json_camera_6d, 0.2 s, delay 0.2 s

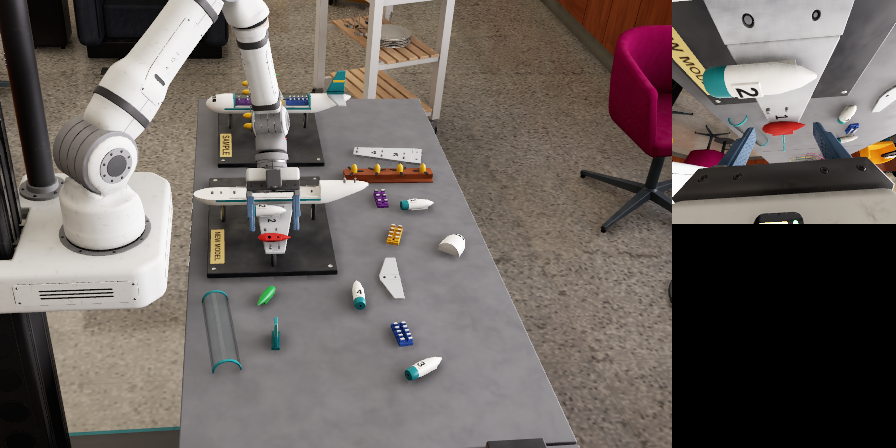R -131 3 1731, 4 99 -10, 99 -3 14, 82. Base. Camera 1073, 5 -83 -55
{"arm": {"position": [-0.131, 0.003, 1.731], "rotation": [-0.136, 0.101, 0.986, 0.990, -0.029, 0.140], "gripper": 0.082}, "base": [0.000, 0.000, 0.000]}

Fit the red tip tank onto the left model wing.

{"arm": {"position": [-0.130, 0.022, 1.729], "rotation": [-0.144, 0.104, 0.984, 0.988, -0.038, 0.149], "gripper": 0.077}, "base": [0.000, 0.000, 0.000]}
